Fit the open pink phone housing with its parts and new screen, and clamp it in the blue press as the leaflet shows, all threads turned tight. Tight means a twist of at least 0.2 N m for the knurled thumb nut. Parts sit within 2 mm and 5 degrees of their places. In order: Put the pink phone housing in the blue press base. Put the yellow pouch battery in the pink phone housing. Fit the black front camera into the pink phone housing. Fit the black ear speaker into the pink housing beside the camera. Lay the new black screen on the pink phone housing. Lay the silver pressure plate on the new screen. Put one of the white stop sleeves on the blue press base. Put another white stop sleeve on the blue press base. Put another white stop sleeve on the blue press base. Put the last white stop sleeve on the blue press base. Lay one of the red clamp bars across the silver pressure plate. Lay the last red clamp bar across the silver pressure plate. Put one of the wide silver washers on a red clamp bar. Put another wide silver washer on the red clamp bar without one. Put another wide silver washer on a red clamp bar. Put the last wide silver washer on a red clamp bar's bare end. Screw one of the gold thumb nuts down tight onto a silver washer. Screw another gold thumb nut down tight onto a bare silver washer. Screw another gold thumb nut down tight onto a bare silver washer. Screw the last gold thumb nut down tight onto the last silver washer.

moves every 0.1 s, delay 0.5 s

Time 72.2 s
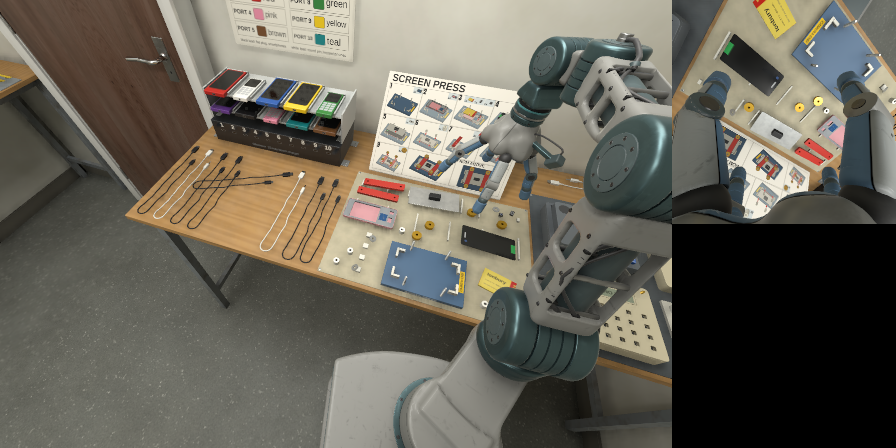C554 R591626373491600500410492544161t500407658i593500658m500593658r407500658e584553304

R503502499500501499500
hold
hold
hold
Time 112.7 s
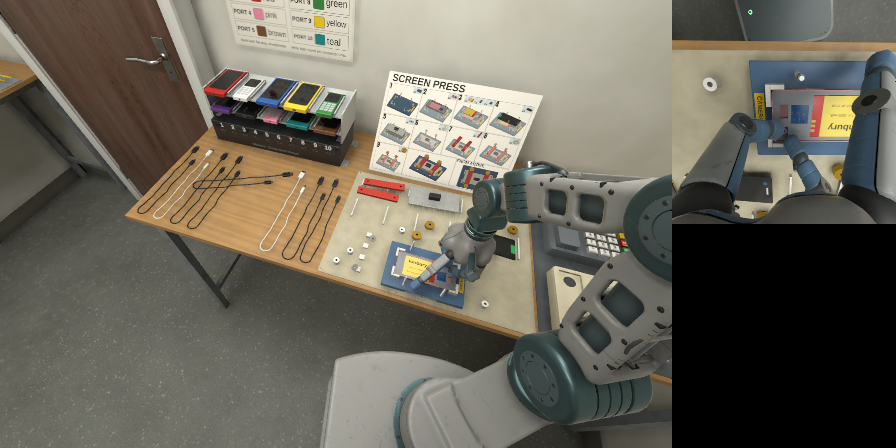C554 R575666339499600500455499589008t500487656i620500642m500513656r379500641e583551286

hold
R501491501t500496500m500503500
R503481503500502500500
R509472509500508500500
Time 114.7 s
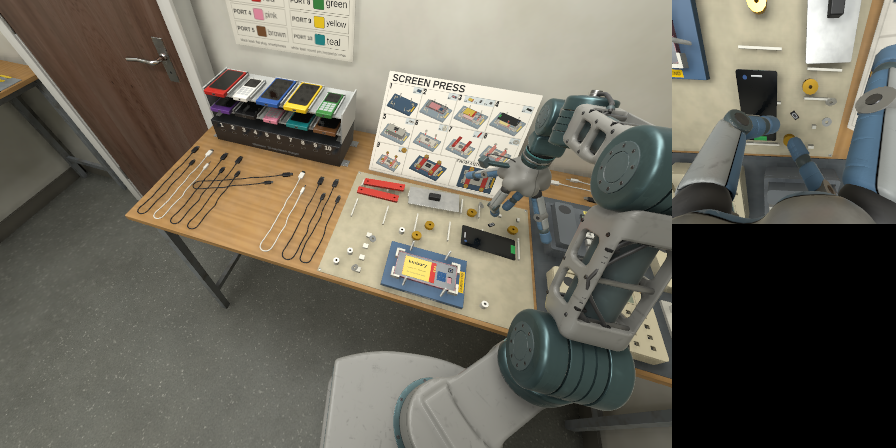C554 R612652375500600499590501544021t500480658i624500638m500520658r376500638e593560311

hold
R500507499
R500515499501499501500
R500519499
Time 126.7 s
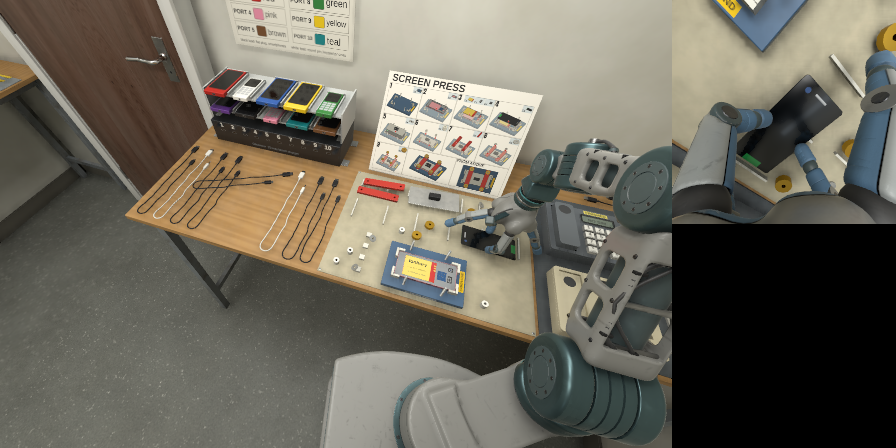C554 R608669362492600503532500595048t500467657i617500643m500533658r383500644e598562304

R497480498500497500500
R493474497500493500500i496500503r505500503
R487470495499483500500i492500504r504500502
R482470492499471499500
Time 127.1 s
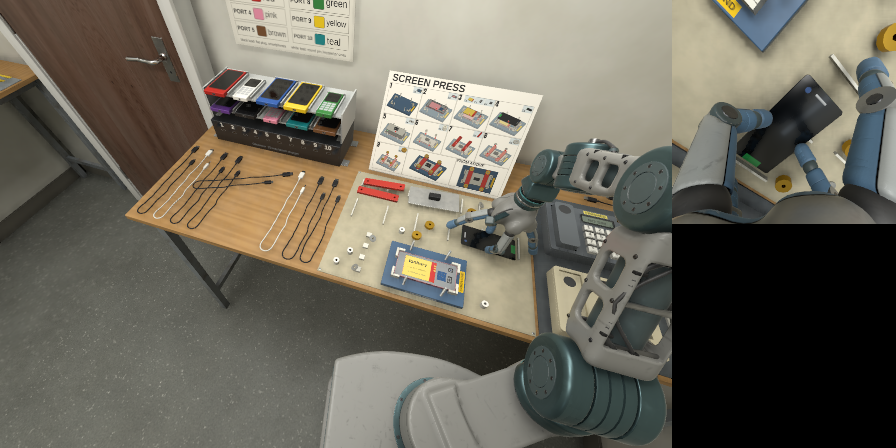C554 R608669362492600503532500595048t500467657i610500648m500533658r392500650e598562304

R477473489500459499500i493500503
R473478487500451499500
R472483487500447498500i498500501r502500501
R472487487500446498500
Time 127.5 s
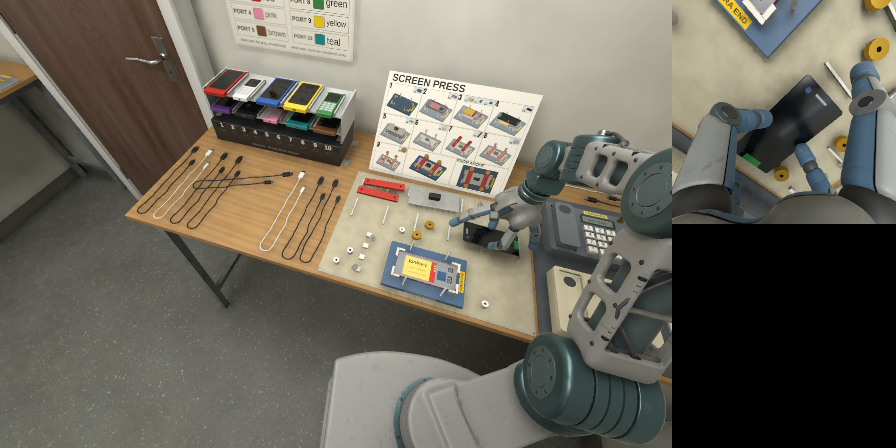C554 R606661361492600503528500596048t500467657i606500652m500534658r398500654e596559300

R473491487500445499500
R474494487500445499500
R473496488501445499500
R473498487501445500500
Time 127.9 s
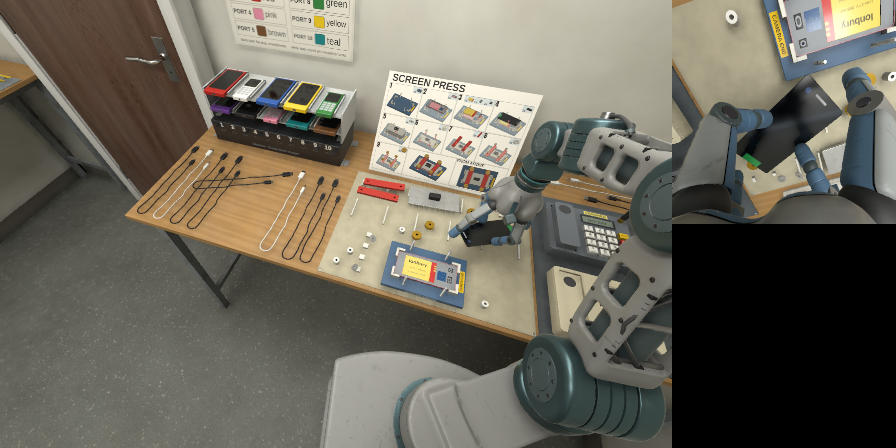C554 R597650357493600499474499597048t500468657i598500655m500534658r401500655e592555293

R473501487501446500500
R474503487501446500500
R473506487501446501500
R473509487501446501500
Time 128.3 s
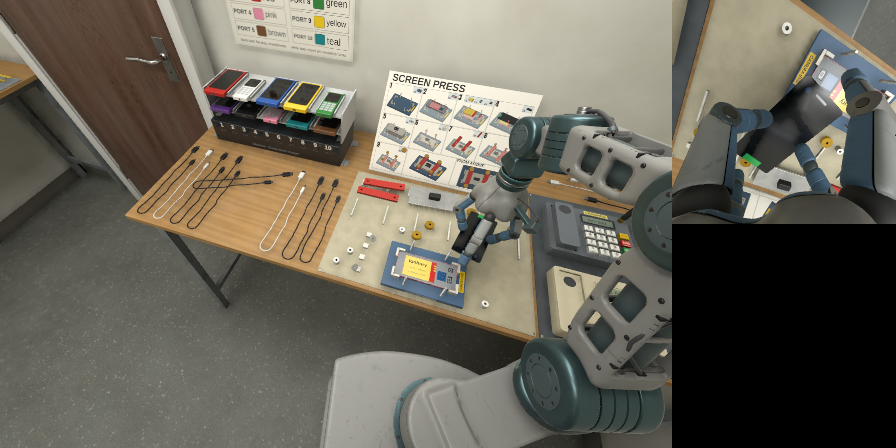C554 R586646351498600496413500549048t500468657i597500656m500534658r403500656e587552288

R474513487501450501500
R476516488501455501500
R480521490500465501500
R484524492500476501500
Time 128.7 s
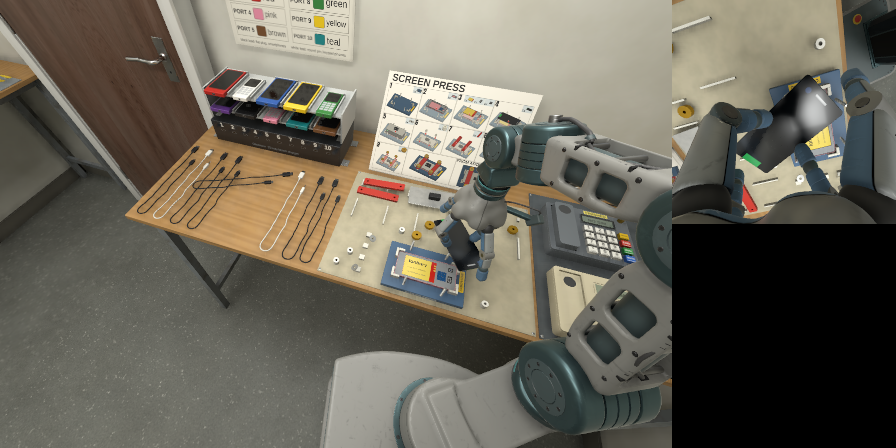C554 R575646346501600498404500472048t500468657i597500656m500534658r403500656e584551283

R490522495500488501500e494506508
R495518497
R499510498
hold
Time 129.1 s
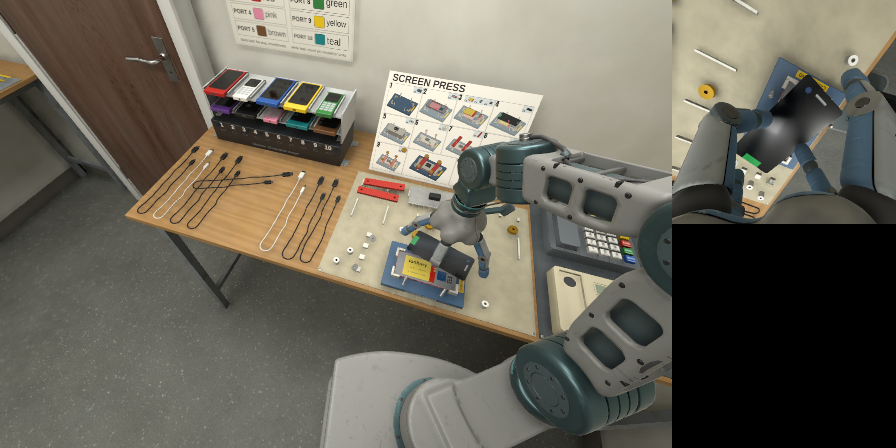C554 R564651341501600500447500415048t500468657i597500656m500534658r403500656e582550281

hold
hold
hold
R500504501498499501500
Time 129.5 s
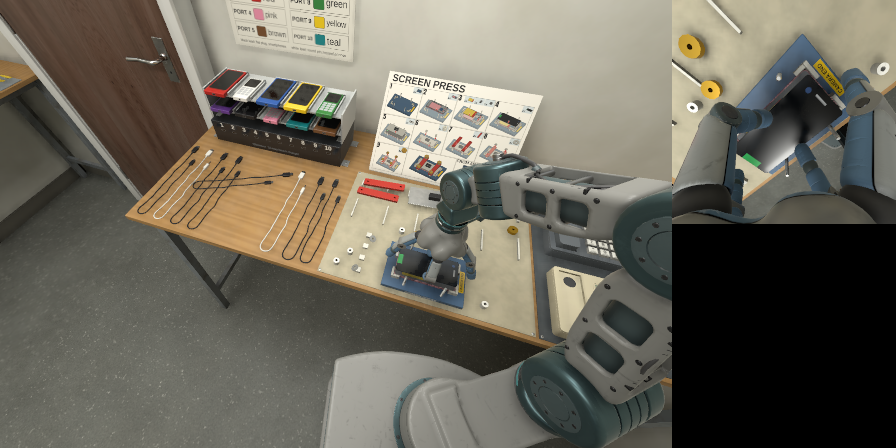C554 R559661339500600500468500405048t500468657i597500656m500534658r403500656e580552285

R501507502497499502500
R501508502
R500506501499500501500
R500505499
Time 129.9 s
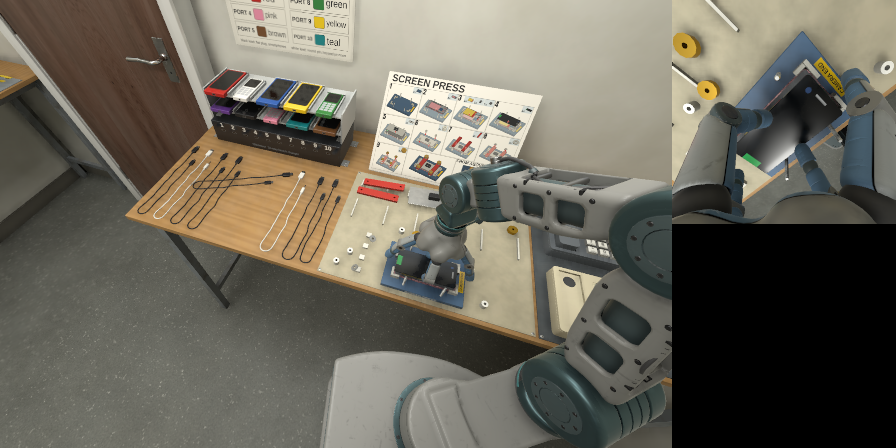C554 R559662338500600500467500406048t500468657i597500656m500534658r403500656e580552285

R500504500
R502503500
R502502501
R503502502
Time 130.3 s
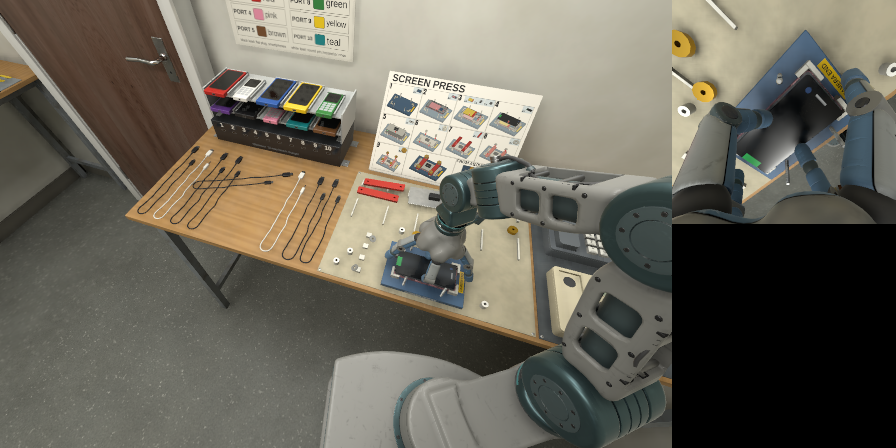C554 R559664339498600497468497405048t500468657i597500656m500534658r403500656e579553288

R503502501
R502502500501500499500
R501502500502500497500
R500502500
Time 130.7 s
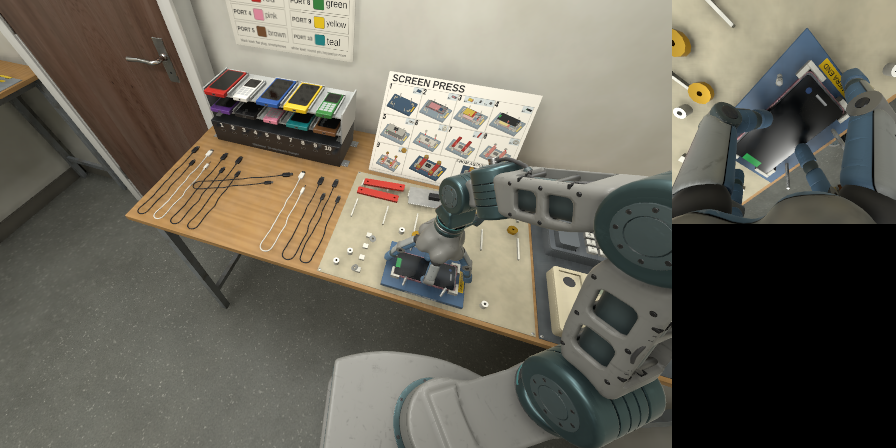C554 R559665339498600497468496405048t500468657i597500656m500534658r403500656e579554289

hold
hold
Rt500509497i503500499m500483493r497500498
Rt500501499i511500494m500492496r487500493
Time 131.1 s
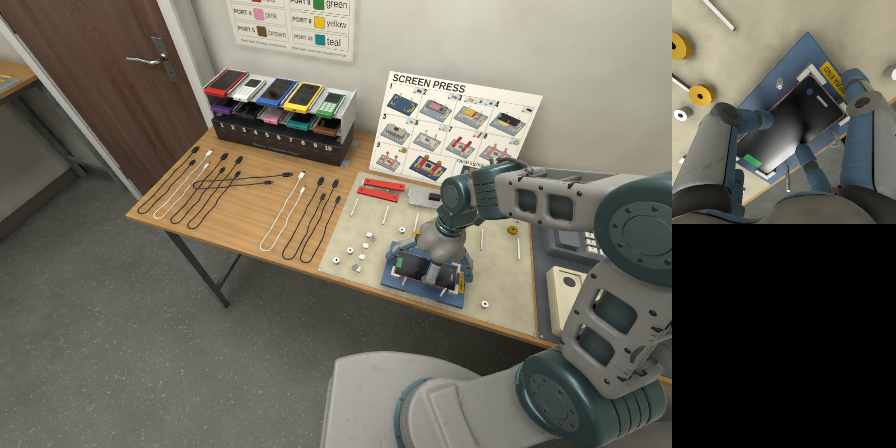C554 R560665339498600497468497405047t500469656i597500656m500535658r403500656e579554289

Rt500493501i520500488m500502499r482500490
Rt500490501i519500488m500506500r482500488
R500502500t500489502i514500490m500507501r487500491
Rt500488502i510500492m500509501r492500493
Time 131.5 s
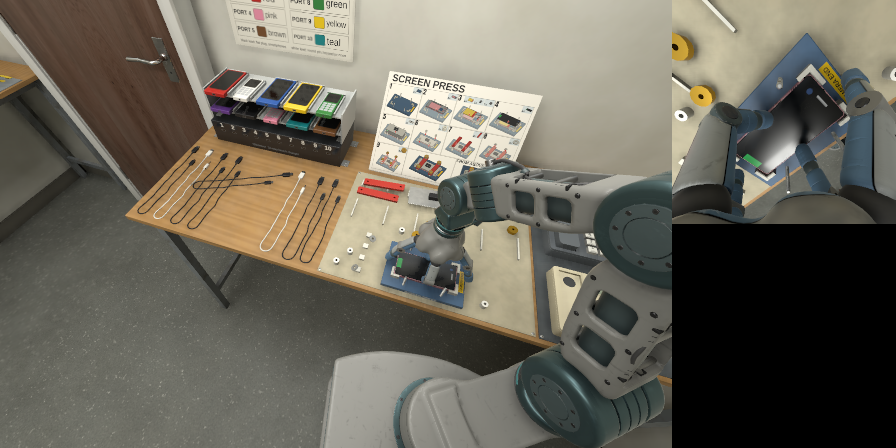C554 R560665339500600498468498405047t500469656i597500656m500535658r403500656e579554289

Rt500486502m500510501r494500495
Rt500485503m500506501r495500495
Rt500485503m500501500
Rt500484503m500498500
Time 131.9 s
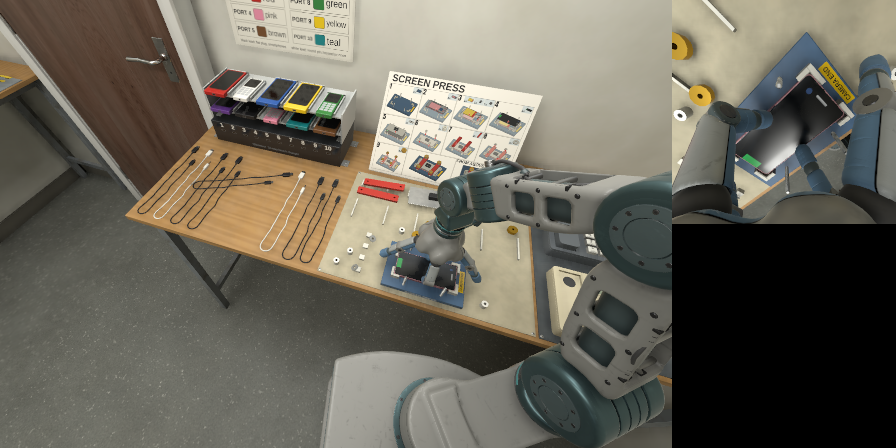C554 R560666339500600498468499405049t500468656i616500645m500535657r385500646e579554289

R501499503t500483504
R501494503t500482504
R501487500t500502500
R500479499t500509499
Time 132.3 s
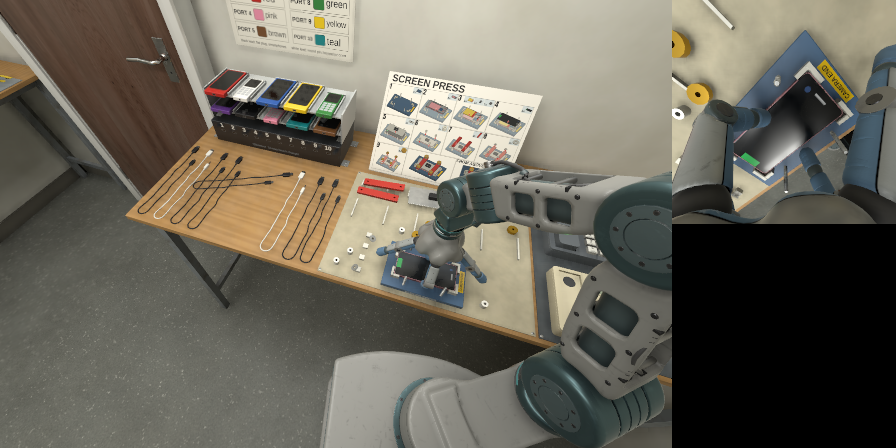C554 R560666339500600498468498405060t500465655i624500638m500543658r377500640e579554289

R500476500t500510498
R500477500
R500483500
R500492500
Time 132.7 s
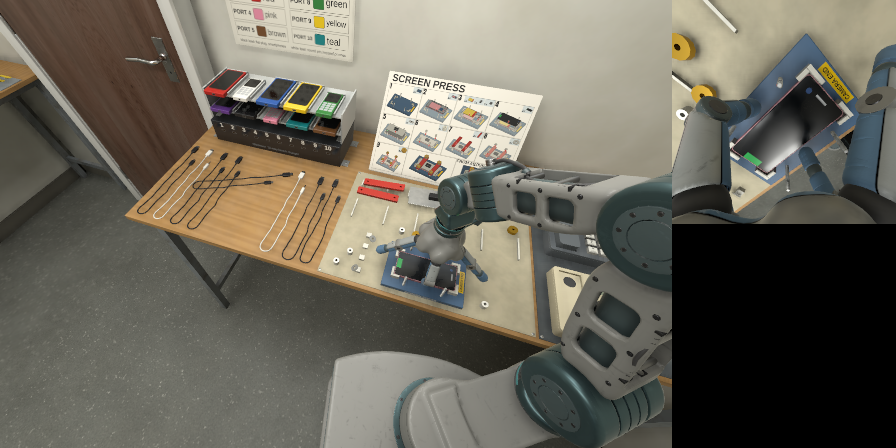C554 R560664339500600498468499405075t500448659i624500638m500542658r376500638e579553288

hold
hold
hold
Rt500493502i496500503m500507502r504500503
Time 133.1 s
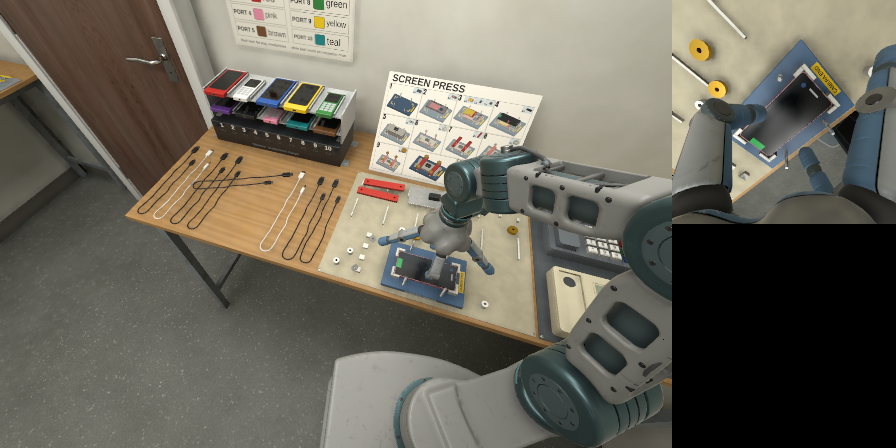C554 R560655339500600499468499405065t500458657i624500638m500542658r376500638e581551283

Rt500477504i487500510m500524504r513500510
Rt500463503i477500516m500537503r523500516
Rt500457498i474500515m500544498r526500515
Rt500470496i480500511m500533496r520500511
Rt500484496i489500505m500519496r511500505
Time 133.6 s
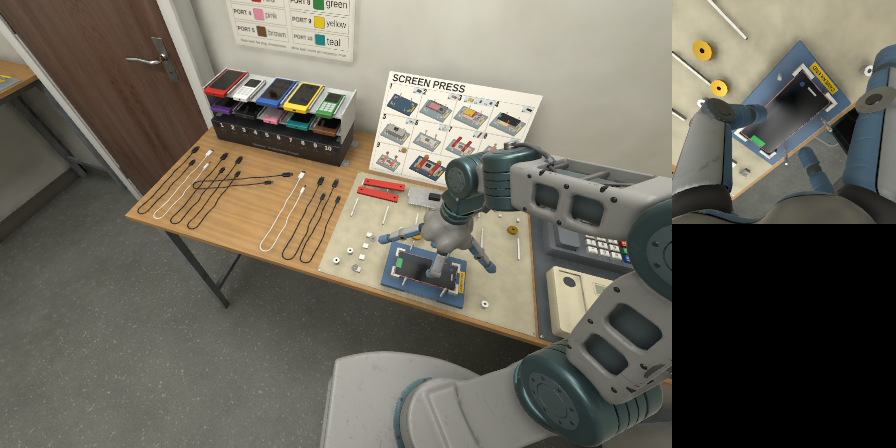C554 R560654339500600498468499405064t500459657i624500638m500542658r376500638e581551282

hold
hold
R500497502t500506500i493500500m500495499r507500500
R501494504500501500500t500513500i487500500m500488499r513500500
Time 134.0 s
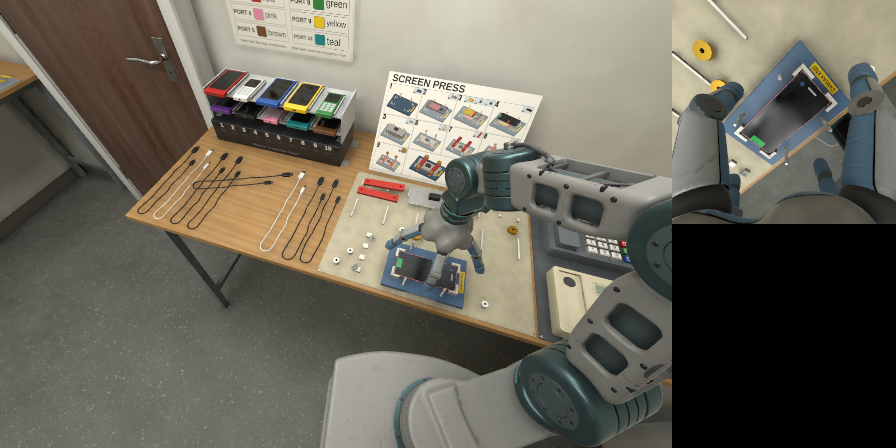C554 R560654339500600498468499405147t500416660i601500654m500581661r399500654e581551282

R503492510500504500500t500512500i488500500m500489500r512500500
R504493515500507500500t500512500i488500500m500489500r512500500
R505494521500512500500t500512500i488500500m500488500r512500500
R507495525500517500500t500512500i488500500m500488500r512500500
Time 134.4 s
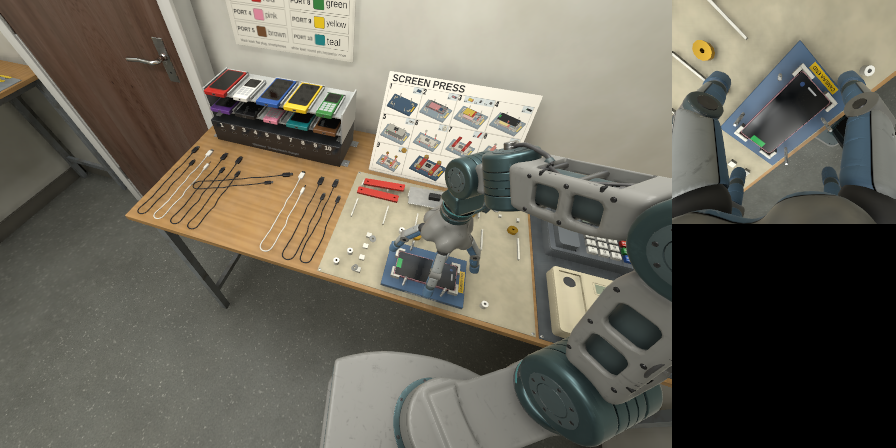C554 R560654339500600498468499405161t500407657i594500657m500593658r406500657e581551282

R509496530500521500500t500512500i489500500m500489500r512500500
R510497534501524500500t500512500i489500500m500489500r512500500
R510498536501527500500t500512500i488500500m500488500r512500500
R510499537501529500500t500512500i488500500m500489500r512500500
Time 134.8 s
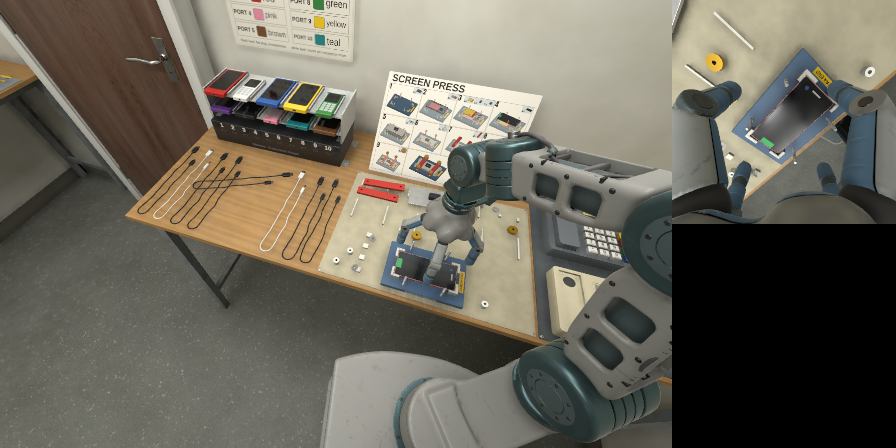C554 R561651344500600499461499408139t500423658i579500658m500580658r421500658e581551284

R510500538500529499500t500512500i488500500m500488500r512500500
R511501538501529499500t500512500i488500500m500488500r512500500
R511503538501528500500t500512500i488500500m500488500r512500500e500514529
R511504537501528500500t500512500i488500500m500488500r512500500e500515530
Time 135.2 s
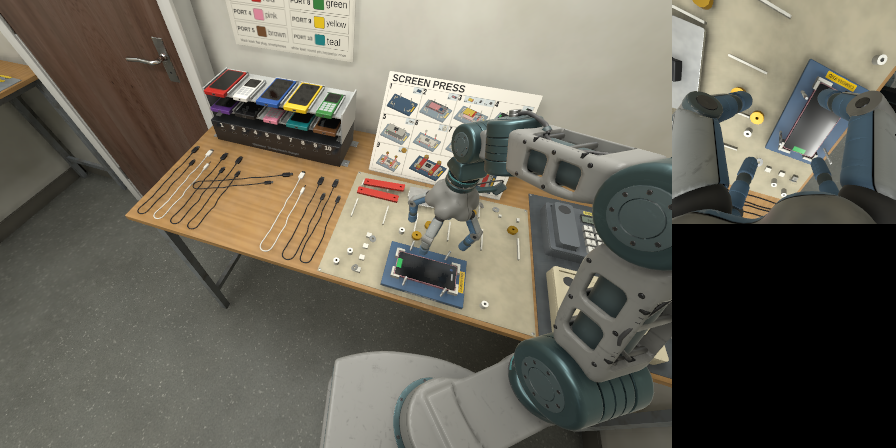C554 R565649357499600499434499425109t500438658i565500658m500566658r435500658e580553292

R511506537501528499500t500512500i487500500m500488500r512500500e499516531
R509507537501527499500t500505500i487500500m500487500r513500500
R509509534501525500500t500506500i489500500m500488500r507500500
R509510531501522500500i494500500m500494500r506500500
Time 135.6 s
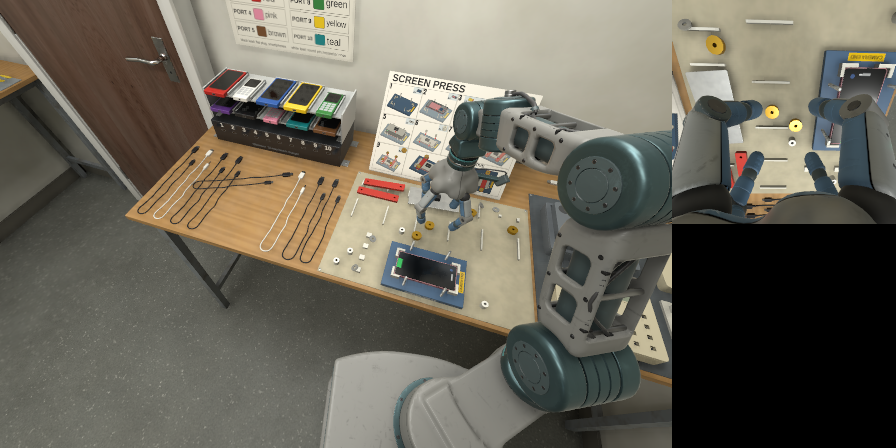C554 R570649372499600499409499459081t500453658i551500658m500552658r449500658e579557305

R507511527501518500500t500501499i498500499m500498499r502500499
R506512522501514499500t500504499i493500498m500494498r508500498
R505513516501509499500t500501500i499500500m500498500r502500500
R503513511500505500500
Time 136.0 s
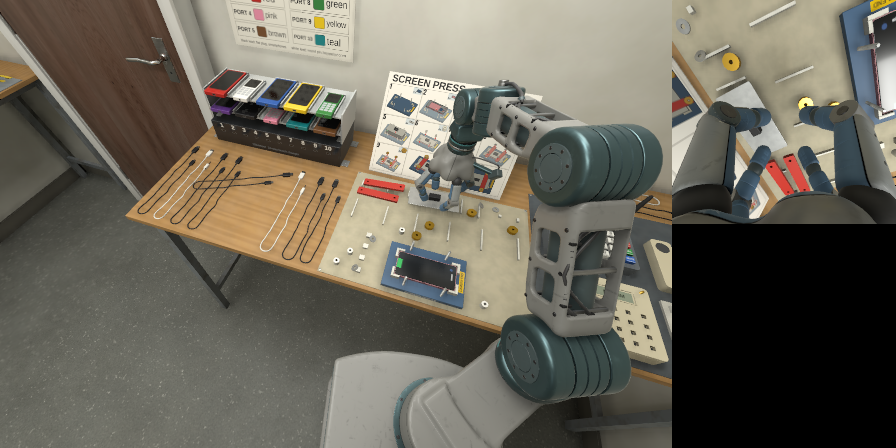C554 R574652388500600499400500497055t500465658i537500658m500538658r463500658e579564318

R501511506
R501508503
R500504501
R500501500
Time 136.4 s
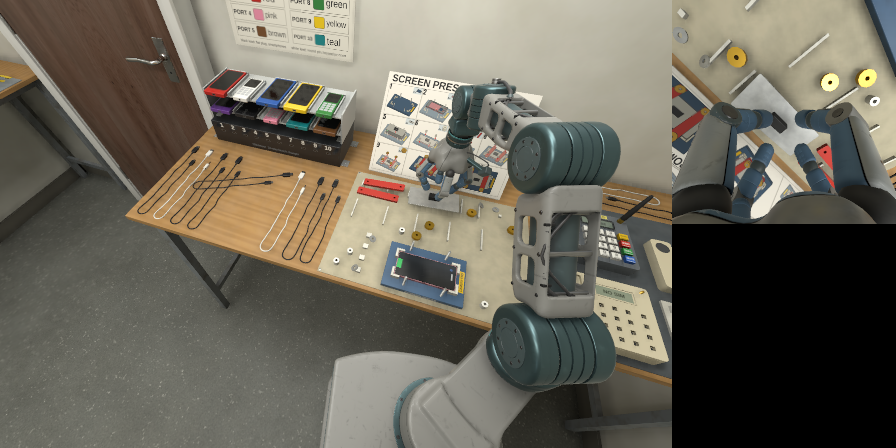C554 R577657399500600500402500522044t500469657i530500657m500532657r469500657e579570329

hold
hold
R500505500
R501510500501500500500
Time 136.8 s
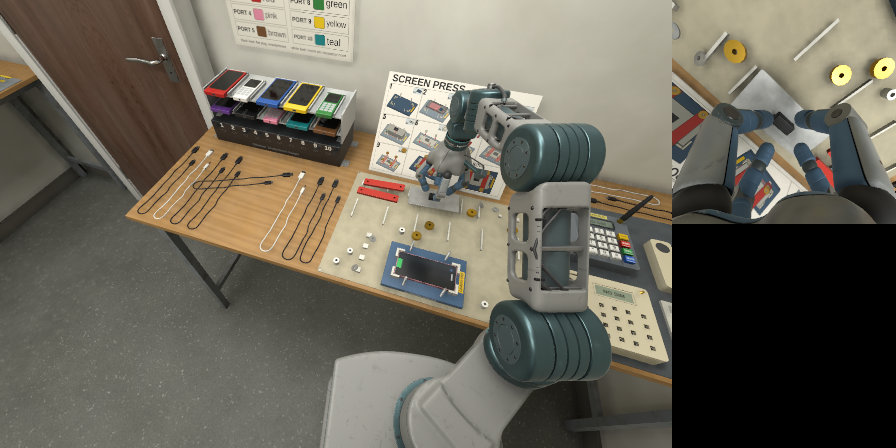C554 R578661401500600499403500525044t500469657i531500658m500532658r469500658e579573333

R501512500
R501511500
R500509500500499499500
R500507500
R500504500500500500500
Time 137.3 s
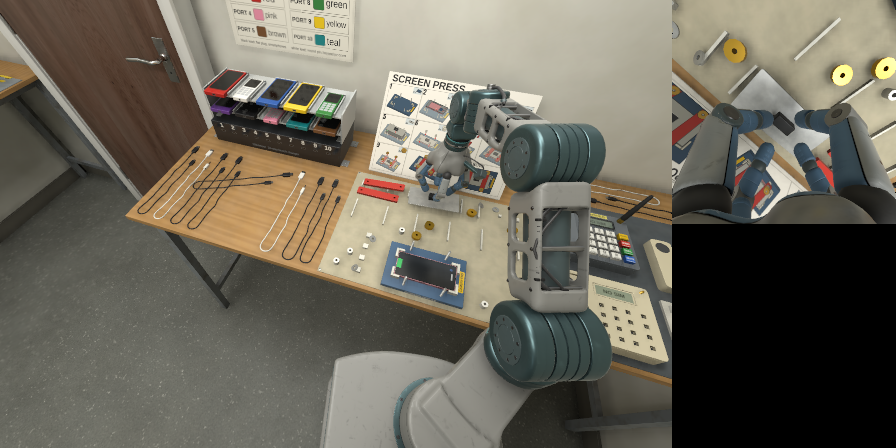C554 R578661401500600500403500524044t500469657i531500658m500532658r469500658e579573333

hold
hold
Rt500505500i495500500m500495500r505500500
hold
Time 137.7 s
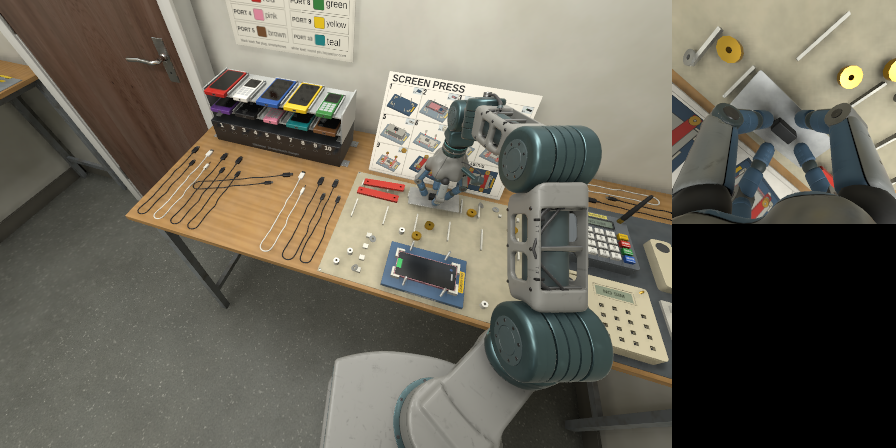C554 R578666401500600500403500524044t500469657i531500658m500532658r469500658e579575333

Rt500505500i495500500m500495500r505500500
Rt500505500i495500500m500494500r505500500
Rt500505500i495500500m500495500r505500500
Rt500501500i495500500m500494500r505500500
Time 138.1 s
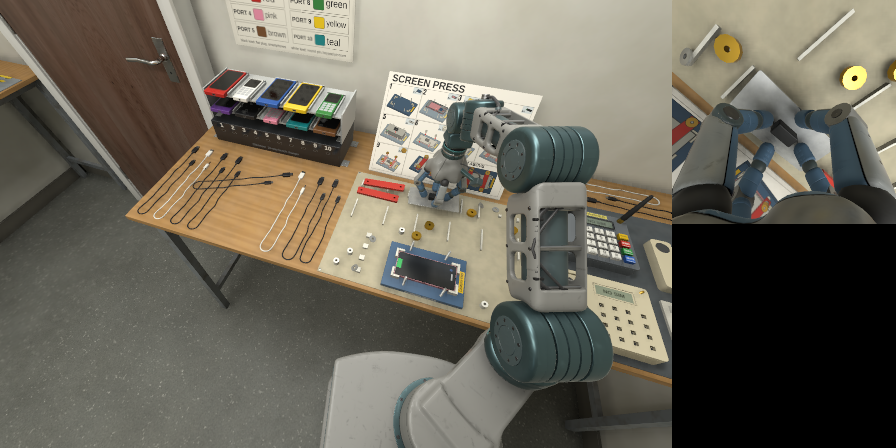C554 R578667401500600500403500524044t500469657i531500658m500532658r469500658e579575334

Ri495500500m500500499r505500500
Ri495500500r505500500
Ri495500500r505500500
Ri495500500r505500500
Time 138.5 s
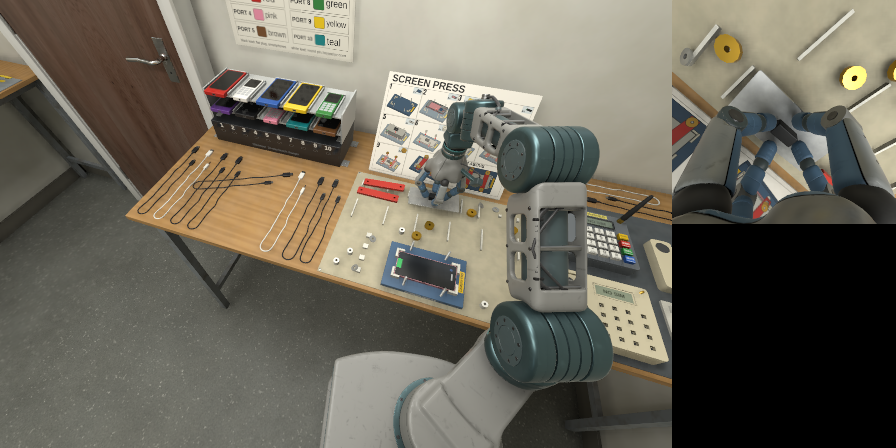C554 R578667401500600500403500524033t500475658i526500658m500526658r474500658e579575334

Ri495500500r505500500
Rt500502499i498500499r501500499
Rt500506498i492500496m500492497r508500496
Rt500510496i485500492m500485494r514500492
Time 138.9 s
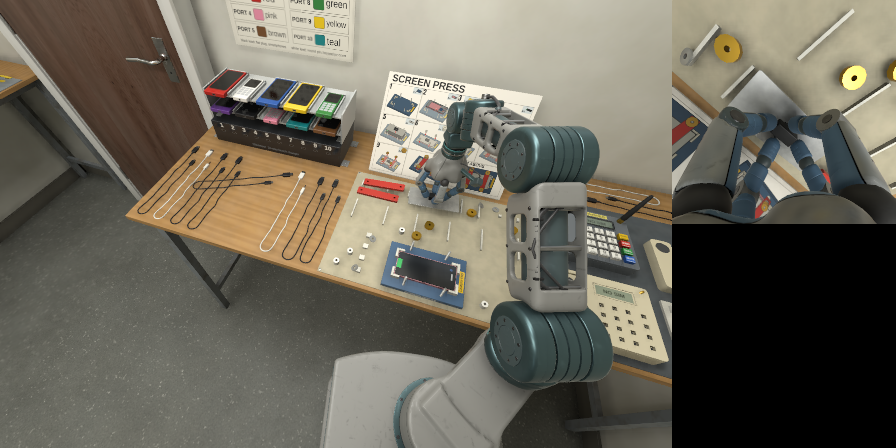C554 R578667401500600500403500524033t500475658i520500658m500526658r480500658e579575334

Rt500513494i481500489m500481491r519500489
Rm500482492r518500490
hold
Rt500511495i483500490
hold
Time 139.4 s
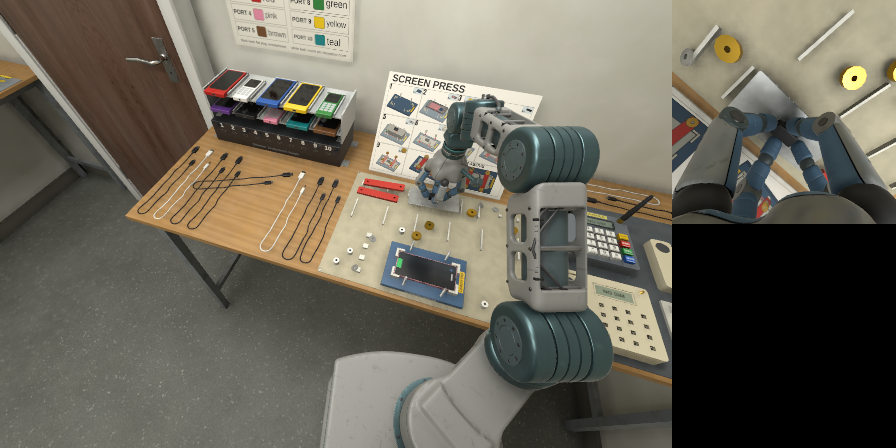C554 R578667401500600500403500524032t500476658i517500658m500526657r483500658e579575334

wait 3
R500499500
hold
hold
R500493499
R500486498
R499478495
R498474491
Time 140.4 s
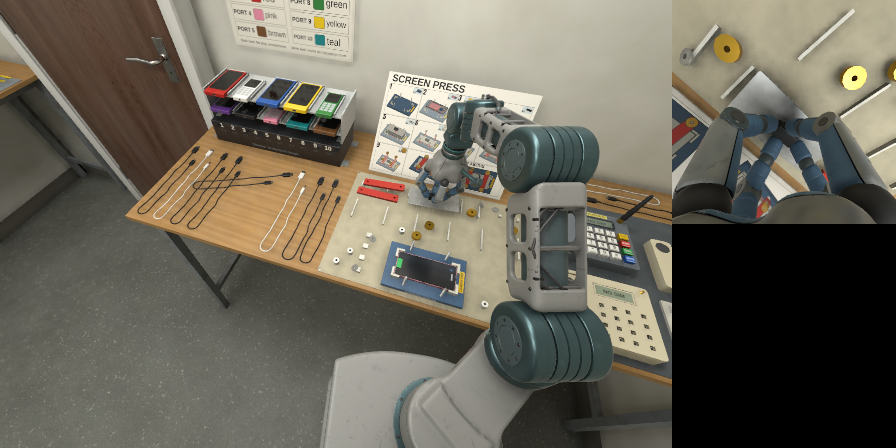C554 R578667401500600500403500524029t500477657i516500657m500524657r484500657e579575334

R495470483
R493468475500501500500
R489469464
R486472455500502500500
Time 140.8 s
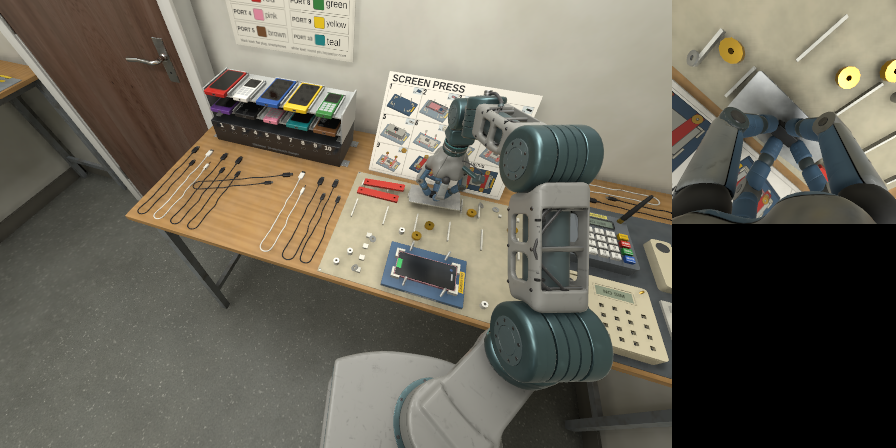C554 R578663401500600501403500524029t500477657i516500657m500524657r484500657e579574333

R484479445499502500500
R482486439499502500500e504480446
R481494436499503501500
R482501436499503501500
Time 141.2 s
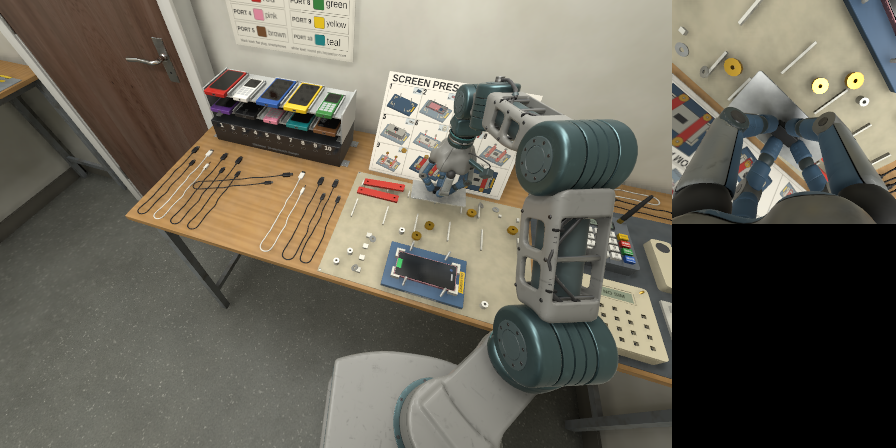C554 R576651392500600501403500525029t500477657i516500657m500524657r484500657e578566324

R482511439499502500500
R483519443499502500500
R487526454
R491529468499501501500
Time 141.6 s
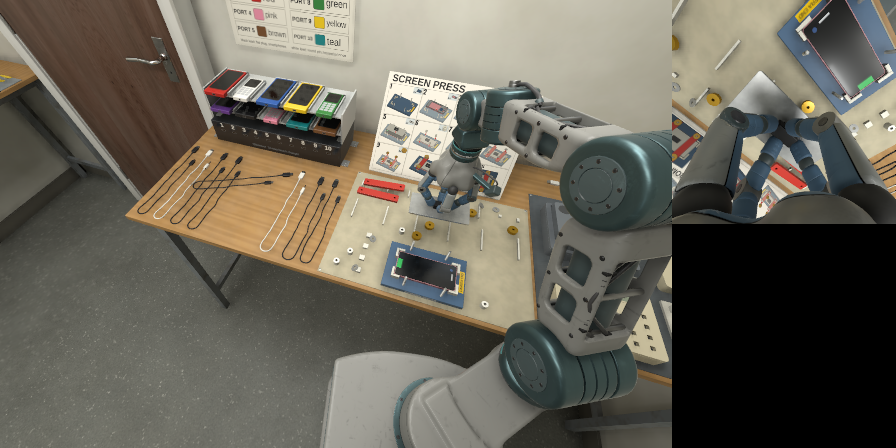C554 R569644369501600502404500528029t500477657i516500657m500524657r484500657e579556304

R495526483
R497519493
R499510498
hold
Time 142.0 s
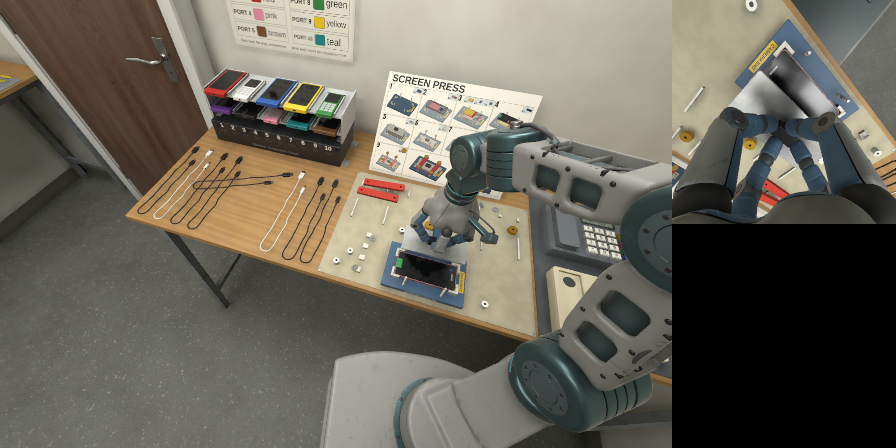C554 R562649345501600502405500531029t500477657i516500657m500524657r484500657e581551285

hold
hold
R500502500498500502500
R500505500496501503500
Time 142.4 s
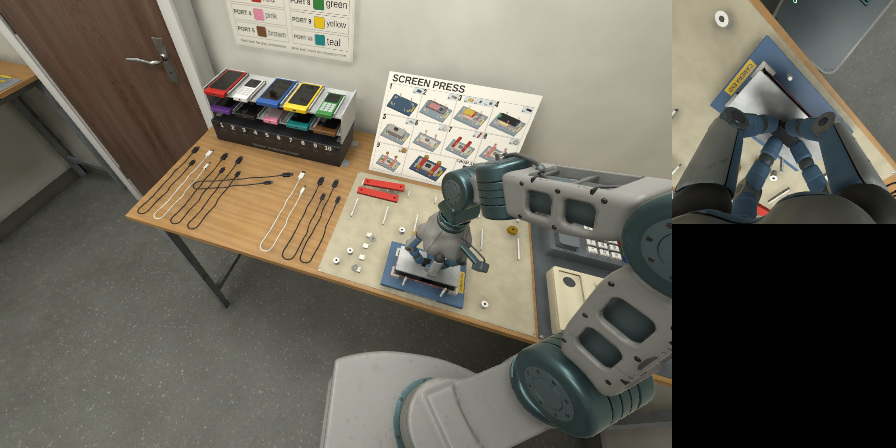C554 R560659339500600501405500532029t500477657i516500657m500524657r484500657e580551283

R500506500
R500506500499500501500
R499505499
R500503500
R501502501
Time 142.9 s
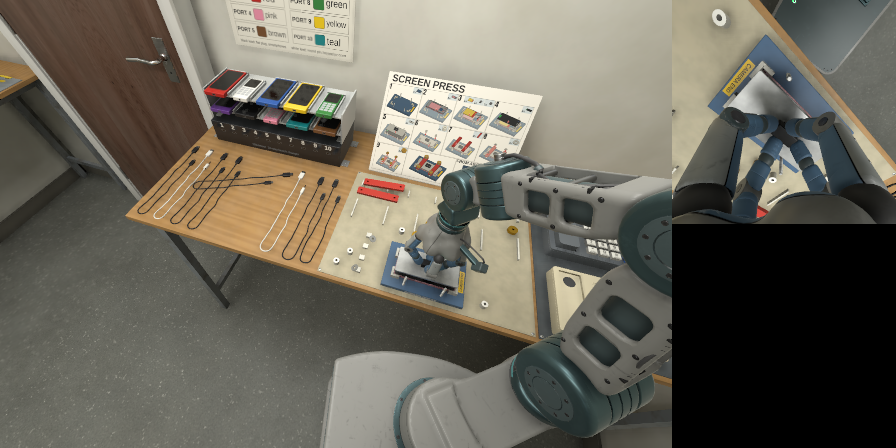C554 R560660338499600500405499532029t500477657i516500657m500524657r484500657e580551284

R502501501
R503500502
R503500501
R502500500501500499500
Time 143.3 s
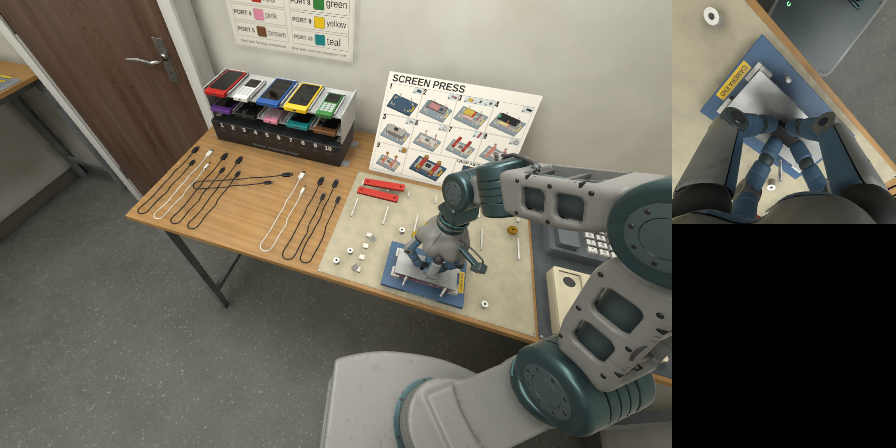C554 R559662338497600497405498532029t500477657i516500657m500524657r484500657e580552287

R501501499502500498500
R500501499502500498500
R500501499
R500500499500501499500
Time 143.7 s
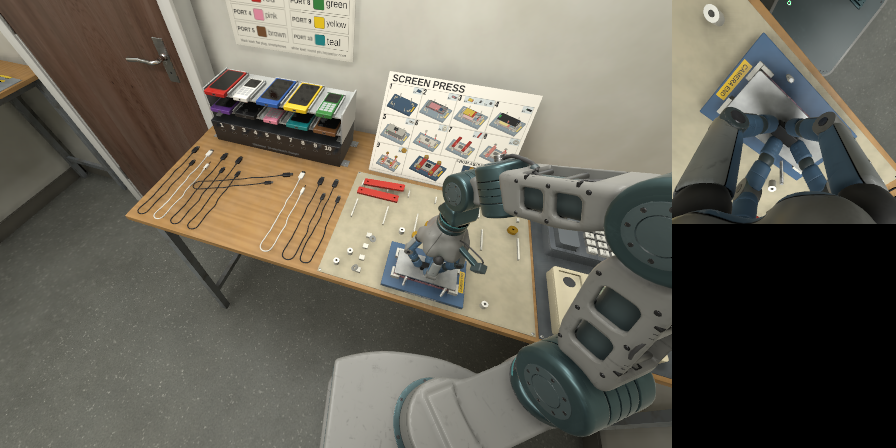C554 R560663339497600497405498532029t500477657i516500657m500524657r484500657e580552288

hold
hold
Rt500508497i487500493m500486494r513500493
Rt500503499i495500498m500495498r505500498
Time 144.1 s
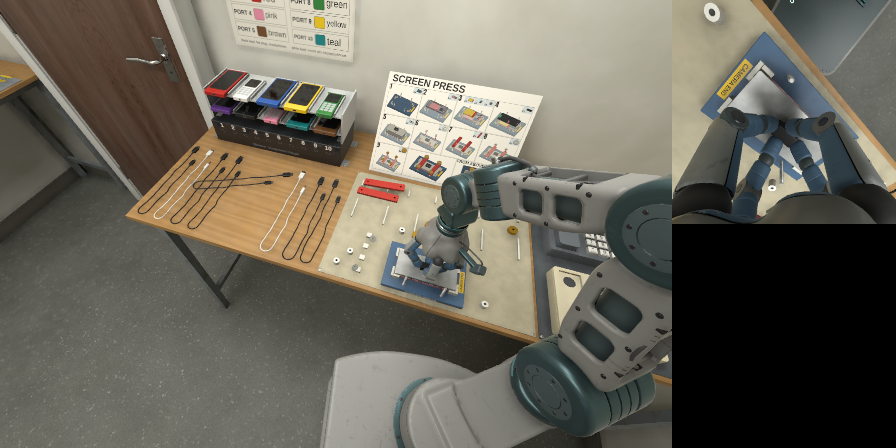C554 R560663339499600499405499532029t500477657i516500657m500524657r484500657e580552287

Rt500499500i501500500m500501500r499500500
Rt500497500i503500500m500503500r497500500
R500501500t500495500i505500500m500505500r495500500
R500501500t500492500i514500500m500508500r486500500
R500500500t500496500i512500500r488500500
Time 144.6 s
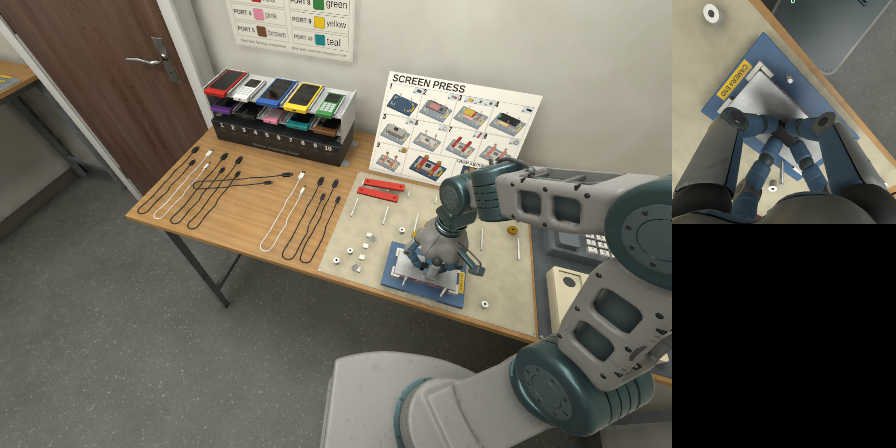C554 R560663339499600499405500532029t500477657i516500657m500525657r484500657e579552287

Rm500501500
R500499500i503500500m500498500r497500500
R500493500m500497500
R500487500
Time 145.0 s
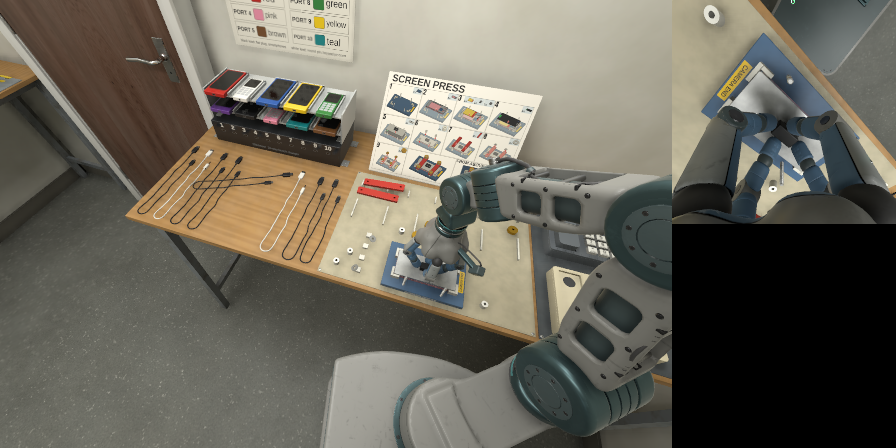C554 R560663339499600499405500532035t500474657i519500657m500528657r481500657e579552287

R500489500
hold
hold
hold
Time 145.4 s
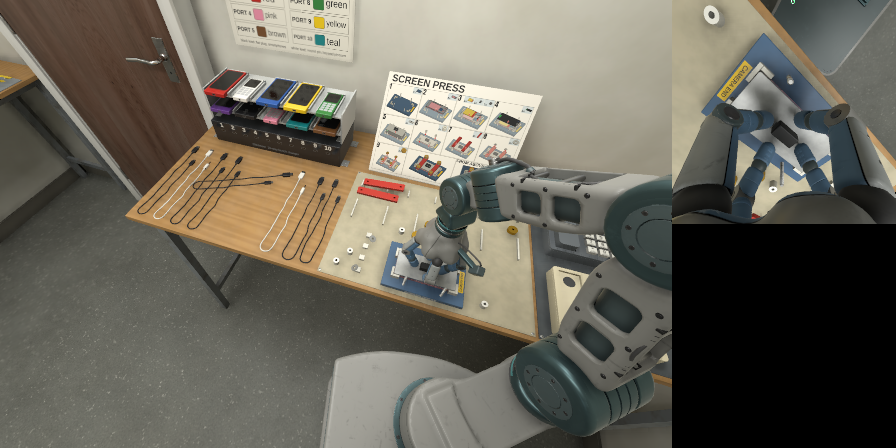C554 R560663338500600499405500532044t500470657i530500657m500532657r470500657e579552287

hold
R499494503500499500500t500504500i495500500m500495500r505500500
R498487506500497500500
R495483516500492500500t500502500i498500500m500498500r502500500
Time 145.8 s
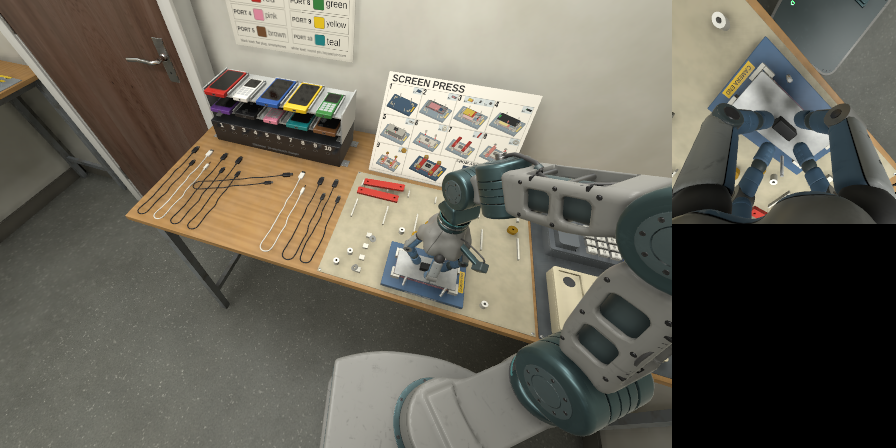C554 R560660338499600499405500532042t500470657i530500657m500531657r470500657e580551285

R491483526500484500500t500503499i494500498m500495498r506500498
R487488539500475500500t500499500i499500500m500499500r501500500
R484495547500468500500t500504499i493500498m500493498r507500498
R484504550501466499500t500508497i488500495m500488495r512500495
R484512547501468499500t500511495i483500492m500484492r516500492
